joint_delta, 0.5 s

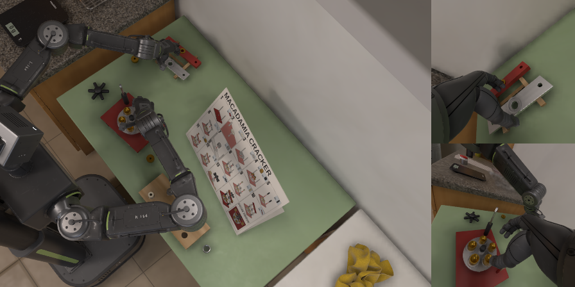R joints 100 43 -99 122 87 -41 37, 424 3 163, -18 24 -95, 63 77 7, 48, tips 13 9 105, 20 70 105, 5 69 105, -8 34 55, -18 33 48. L joints 95 25 -113 71 66 -51 67, 683 139 57, 0 0 -100, -99 -10 0, 64, tips 13 -1 105, 19 -77 106, 5 -78 105, -9 -34 55, -18 -33 50. Torso joints 647. Base. Camera 186 -569 1550, 25 21 -94, 74 -67 4

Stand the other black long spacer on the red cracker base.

R469773527564718420028501t500500500i500500500m500500500r500500501l500500502 L500500500499500500499501t500500500i500500500m500500500r500500500l500500500 B500500500
